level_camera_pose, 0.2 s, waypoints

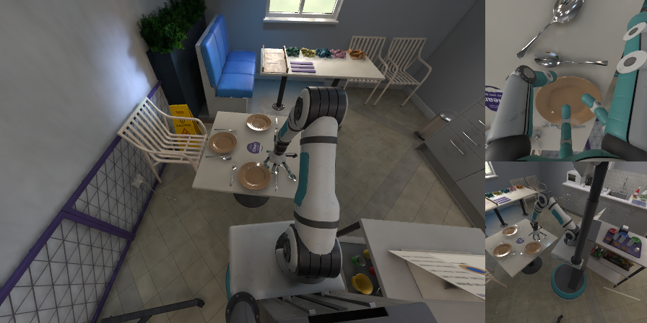R 198 836 563, 0 100 0, -83 0 -56, 59, tips 0 -38 146, 112 -36 130, 22 30 147, -22 30 146, -112 -37 129. Base. Head -5 54. Camera 947, 0 81 59, 100 0 0
R549709391500600500417500444059t500500500i500500500m500500500r500500500l500500500 B500500500 E500500

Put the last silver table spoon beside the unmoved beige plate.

R562708393500600500418500443059r500500501l499501500
